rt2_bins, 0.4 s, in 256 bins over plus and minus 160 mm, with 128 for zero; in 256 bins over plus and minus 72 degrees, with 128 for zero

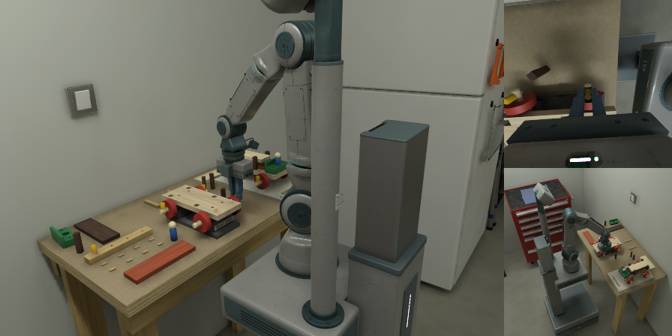R 350 -52 77, 0 0 -100, -100 -1 0, 12. Base. Camera -415 743 575, 62 -71 -35, -76 -64 -5

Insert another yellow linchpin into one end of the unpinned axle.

0 128 128 127 128 128 128 194 128 128 128
